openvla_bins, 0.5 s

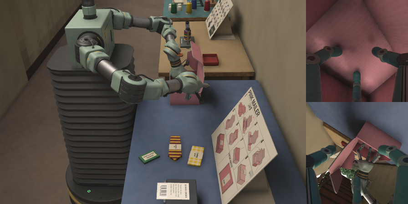R 205 -75 1621, 25 3 97, -97 1 25, 97, tips 0 -56 147, 49 28 147, -49 28 146. L 171 -78 1880, 29 83 47, 93 -14 -33, 68, tips 0 42 144, 36 -21 144, -36 -21 144. Base. Camera 980, -4 -84 -54

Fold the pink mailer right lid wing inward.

93 122 152 128 128 128 174 128 128 128 128 128 128 128 128 128 128 128 128 128 128 128 135 128 128 128 128 128 127 127 127 127 128 128 128
